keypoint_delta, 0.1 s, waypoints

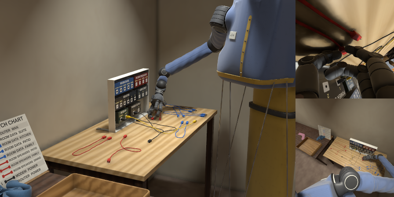R 35 728 2487, -25 73 -64, 56 -43 -71, 0, tips 0 -19 167, 15 8 173, -15 -25 119. Base. Camera 1573, 0 23 97, 100 0 0

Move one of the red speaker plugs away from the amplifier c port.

R503465509497502503502498497t500513493i500480489m500500500 B500500500
